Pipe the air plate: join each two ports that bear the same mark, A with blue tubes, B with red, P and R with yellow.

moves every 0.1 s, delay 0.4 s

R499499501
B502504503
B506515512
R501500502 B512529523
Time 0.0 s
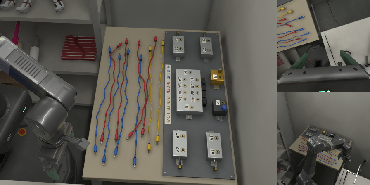C555 R447731350500600500475500403110e388624402

B517541532
B520549537
B521552540
B520550539
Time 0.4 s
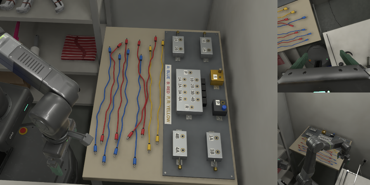C555 R451731355500600501477501403110e390624404

B518544535
R498499499 B514535527
B508522518
hold
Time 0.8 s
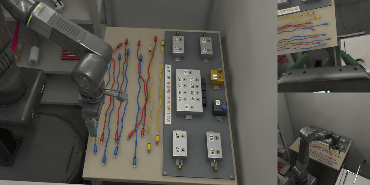C555 R472731389500600500489500401110e404624428

hold
hold
hold
hold
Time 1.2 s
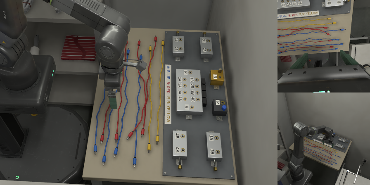C555 R483731410500600500496500400110e413624447

hold
hold
R500499501500500500460
R505499503500499500460
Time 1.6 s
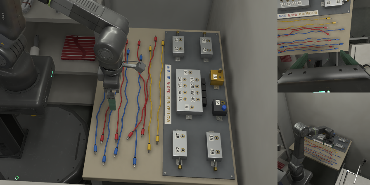C555 R482731409500600500496500400110e413624446

R511498506500497501460
R514497507500491503460
R513498507500486505460
R511498506499484505460
R510498505499483505474
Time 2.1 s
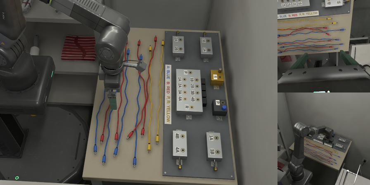C555 R483731409500600500497500400102e414624447

R509498505499483505500
R508498505498483505500
R508498505498483505500
R509498505498483505500
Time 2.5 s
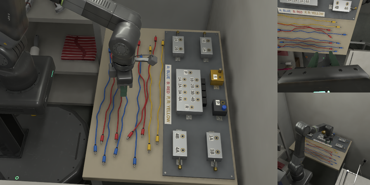C555 R489730412494600499515500401028e420626447

R508498504497483505500
R508498505497483505500
R508498505497484505500
R509498504496484504500
